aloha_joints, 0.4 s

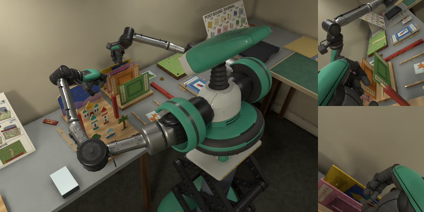R joints 100 -5 -68 44 47 -79 45, 696 57 192, -1 -1 -100, 100 0 -1, 14, tips 15 33 124, 24 61 125, 6 62 125, -10 40 66, -21 39 60. L joints 83 77 -51 95 131 -82 -54, 477 291 261, 7 -25 -96, -23 94 -26, 17, tips 17 -24 107, 17 -69 108, 6 -43 74, -10 -41 66, -21 -39 60. Torso joints 194. Base. Camera -374 663 992, 56 -47 -68, -65 -76 0
[1.453, 1.337, -0.885, 1.659, 2.288, -1.431, -0.934, 0.18, 0.017, -0.024, 0.107, 0.017, -0.069, 0.108, 0.006, -0.043, 0.074, -0.010, -0.041, 0.066, -0.021, -0.039, 0.060, 1.741, -0.082, -1.179, 0.772, 0.812, -1.378, 0.791, 0.14, 0.015, 0.033, 0.124, 0.024, 0.061, 0.125, 0.006, 0.062, 0.125, -0.010, 0.040, 0.066, -0.021, 0.039, 0.060, 0.194, 0.000, 0.000, 0.000]

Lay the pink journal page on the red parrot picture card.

[1.452, 1.337, -0.885, 1.659, 2.289, -1.431, -0.935, 0.18, 0.017, -0.024, 0.107, 0.017, -0.069, 0.108, 0.006, -0.043, 0.073, -0.010, -0.041, 0.066, -0.021, -0.039, 0.060, 1.741, -0.084, -1.196, 0.764, 0.818, -1.362, 0.798, 0.15, 0.015, 0.033, 0.124, 0.024, 0.062, 0.125, 0.006, 0.061, 0.126, -0.010, 0.040, 0.066, -0.021, 0.039, 0.060, 0.194, 0.000, 0.000, 0.000]
